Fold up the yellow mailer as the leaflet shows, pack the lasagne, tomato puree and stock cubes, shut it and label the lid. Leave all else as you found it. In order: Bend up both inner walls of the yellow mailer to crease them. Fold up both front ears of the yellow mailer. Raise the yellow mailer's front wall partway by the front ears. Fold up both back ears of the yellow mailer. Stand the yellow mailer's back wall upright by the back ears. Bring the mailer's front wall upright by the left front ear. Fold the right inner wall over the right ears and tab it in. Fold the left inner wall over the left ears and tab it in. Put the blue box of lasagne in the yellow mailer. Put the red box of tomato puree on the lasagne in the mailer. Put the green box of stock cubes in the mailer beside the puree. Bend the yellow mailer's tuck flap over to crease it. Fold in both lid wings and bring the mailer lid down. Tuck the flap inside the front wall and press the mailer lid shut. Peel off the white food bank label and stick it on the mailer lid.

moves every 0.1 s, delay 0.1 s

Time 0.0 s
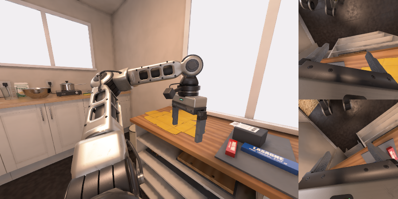C512 R578538274500600500467500594110e570496203 L532548330500600500467500594110e462508341 E571512

hold
R500498500 L500498500
R500495500e500495500 L500495500e500495500
R500489500e500488500 L500489500e500489500
R500484500e500483500 L500484500e500483501
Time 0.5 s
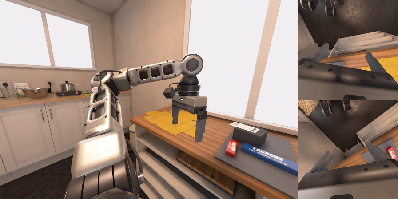C512 R578538274500600500467500594110e570497203 L532547330500600500467500594110e462509341 E571512

R500480500e500480500 L500480500e500480500
R500476500e499479501 L500476500e500477499
R500474500e499479501 L500475500e500477498
R500477500e499479501 L500477500e500479499
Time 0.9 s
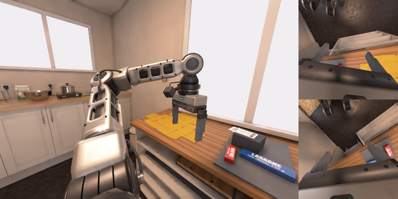C512 R578537274500600500467500594110e569497204 L532546330500600500467500594110e462509341 E571512

R500480500e500480500 L500480500e500480500
R500480500e500480500 L500480500e500480500
R500481500e501480500 L500481500e500481500
R500481500e500480500 L500480500e500480500
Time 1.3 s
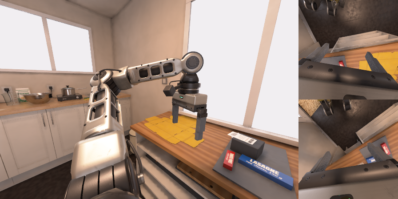C512 R578536274500600500467500594110e569497204 L532546330500600500467500594110e462508341 E571512

R500481500e500480500 L500481500e500481500
R500480500e500480500 L500480500e500480500
R500480500e501480500 L500481500e500480501
R500479500e500479500 L500479500e500479500
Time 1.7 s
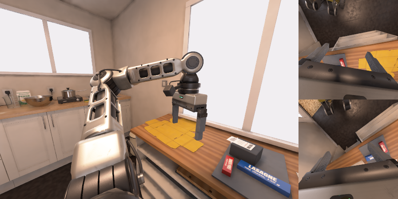C512 R578537274500600500467500594110e569496204 L532546330500600500467500594110e462507341 E571512

R500480500e500479500 L500480500e500480500
R500479500e500479500 L500479500e500479500
R500480500e500479500 L500480500e500479500
R500480500e500480500 L500480500e500480500
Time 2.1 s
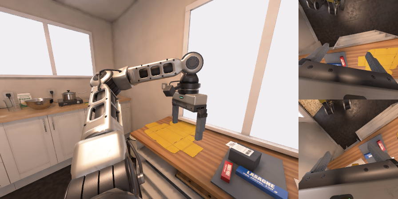C512 R578537274500600500467500594110e569497204 L532546330500600500467500594110e462508341 E571512

R500481500e500481500 L500481500e500481500
R500481500e500481500 L500481500e500481500
R500481500e500481500 L500481500e500481500
R500483500e501481499 L500483500e500482501
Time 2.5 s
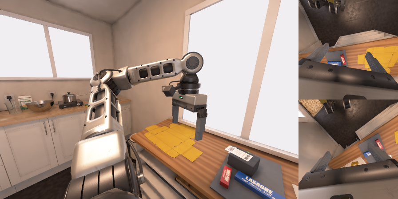C512 R578537274500600500467500594110e569497204 L532546330500600500467500594110e462508341 E571512

R500487500e502482499 L500487500e500484502
R500493500e502488499 L500493500e500490502
hold
hold
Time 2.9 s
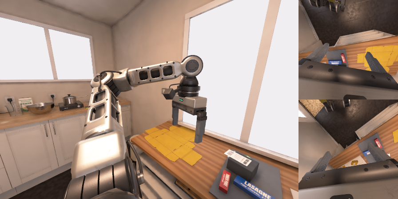C512 R578539274500600500467500594110e570496203 L532548330500600500467500594110e462508341 E571512

R500499500 L500499500
hold
hold
E496502
E478512
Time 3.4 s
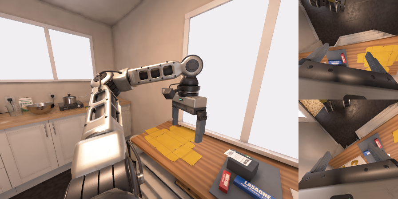C512 R578539274500600500467500594110e570496203 L532548330500600500467500594110e462508341 E571512

E449529
E416548
E386565
E365577
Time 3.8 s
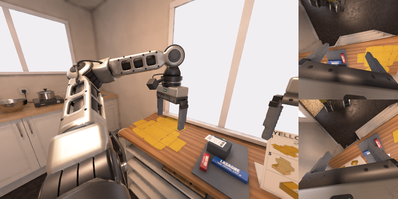C518 R568536287500600500451500587110e573494216 L513545334500600500451500587110e443506333 E560518

E353583
E353583
E364577
E386565
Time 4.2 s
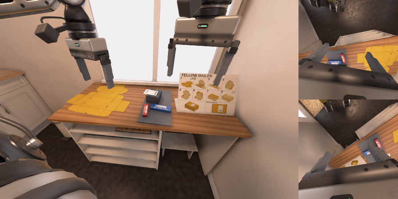C538 R522528316500600500410500543110e566486261 L449538324500600500410500543110e392498282 E526538

E416547
E451527
hold
hold
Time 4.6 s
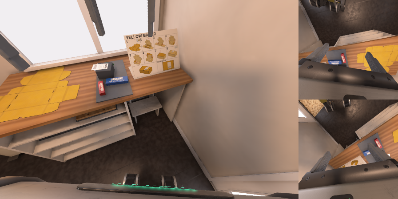C551 R484523320500600500400500502110e547481287 L414533297500600500400500502110e380493235 E502551

hold
hold
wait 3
B500500504
B500500511
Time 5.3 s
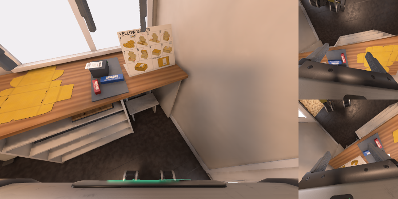C552 R481523320500600500400500500110e545481289 L413532294500600500400500499110e380493232 E500552

B500500518
B500500525
B500500531
B500500538
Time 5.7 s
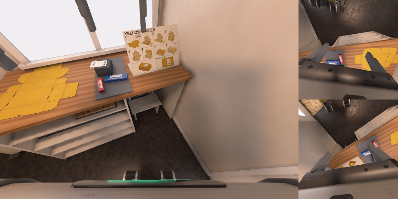C552 R481523320500600500400500500110e545481289 L413532294500600500400500499110e380493232 E500552

R499500500 L499500499 B500500544
B500500550
B500500555
B500500561
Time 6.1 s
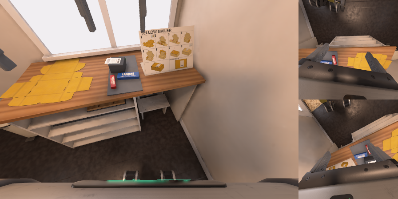C552 R481523320500600500400500500110e545481289 L412532294500600500400500499110e380493232 E500552

B500500565
B500500569
B500500573
B500500577
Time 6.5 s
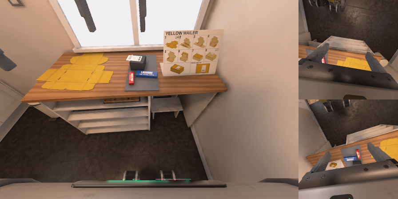C552 R481523320500600500400500500110e543481290 L412532294500600500400500499110e379493228 E500552

B500500579
B500500581
L500500499 B500500582
R499500500 B500500583
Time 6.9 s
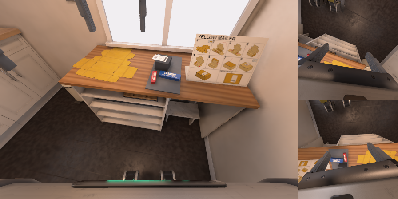C552 R481523320500600500400500500110e545481289 L412532294500600500400500499110e379493232 E500552

B500500583
B500500583
B500500582
B500500581
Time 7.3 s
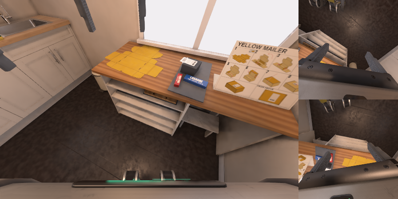C552 R481523320500600500400500500110e545481289 L412532294500600500400500499110e379493232 E500552

B500500579
B500500576
B500500572
B500500568
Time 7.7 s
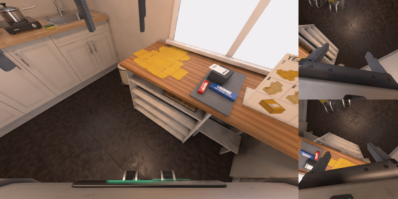C552 R481523320500600500400500500110e545481289 L412532294500600500400500499110e379493232 E500552

B500500564
R501500500 B500500560
L500500501 B500500554
B500500548
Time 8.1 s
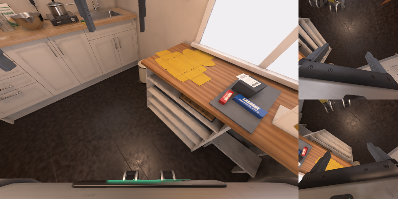C552 R481523320500600500400500499110e545481289 L412532294500600500400500499110e379493232 E500552

B500500543
B500500537
B500500530
R501500500 L501500500 B500500523
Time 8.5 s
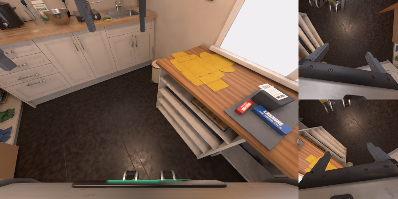C552 R481523320500600500400500500110e545481289 L412532294500600500400500499110e380493232 E500552

B500500516
L501500501 B500500509
hold
hold
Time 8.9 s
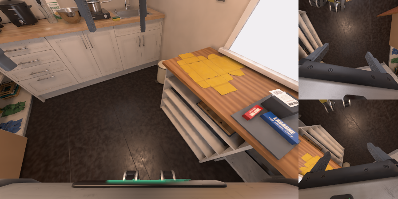C552 R481523320500600500400500500110e545481289 L413532294500600500400500499110e380493232 E500552

hold
B503500501
B509500501
B517500501
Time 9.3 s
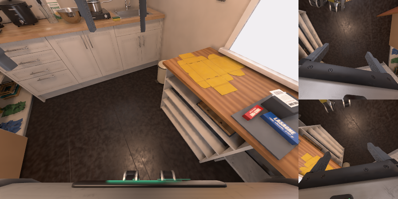C552 R481523320500600500400500500110e545481289 L413532294500600500400500499110e380493232 E500552

B524500501
B532500501
B538500501
B545500502
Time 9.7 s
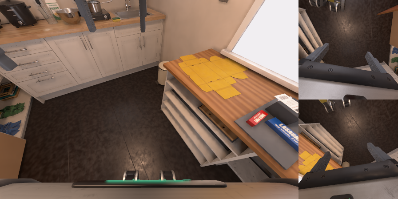C552 R481523320500600500400500500110e545481289 L413532294500600500400500499110e380493232 E500552

B550500502
B555500503
B560500503
B564500503
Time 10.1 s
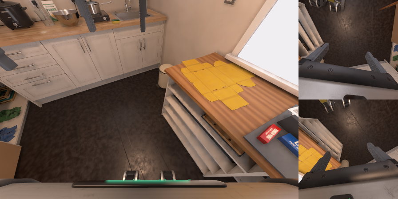C552 R481523320500600500400500500110e545481289 L413532294500600500400500499110e380493232 E500552

B567500502
B569501502
B570501503
B571500503
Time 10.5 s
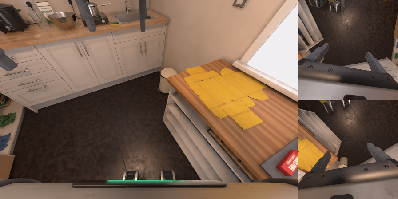C552 R481523320500600500400500500110e545481289 L413532294500600500400500499110e380493232 E500552

B571500503
B570500503
B568500503
B565500503
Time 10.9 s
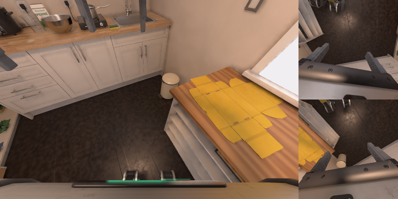C552 R481523320500600500400500500110e545481289 L413532294500600500400500499110e380493232 E500552

B562500503
B558500502
B553500502
B548500502
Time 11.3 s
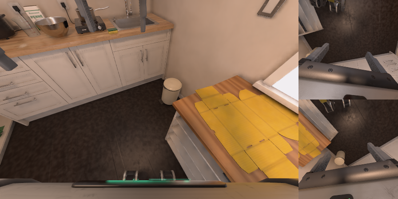C552 R481523320500600500400500500110e545481289 L413532294500600500400500499110e380493232 E500552

B542500502
B536500501
B529500501
B522500501
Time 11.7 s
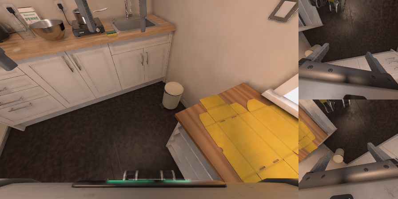C552 R481523320500600500400500500110e545481289 L413532294500600500400500499110e380493232 E500552

B514500501
B507500500
B501500497
B499500491
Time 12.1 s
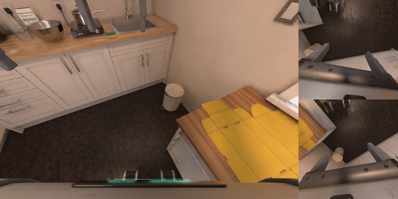C552 R481523320500600500400500500110e545481289 L413532294500600500400500499110e380493232 E500552

B500500482
B501500473
B501500464
R501500500 L501500501 B500500456
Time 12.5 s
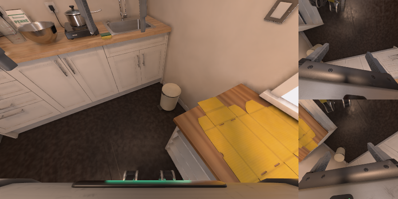C552 R481523320500600500400500500110e545481289 L413532294500600500400500499110e380493232 E500552

B500500449
R501500500 B500500443
B500500437
B500500432
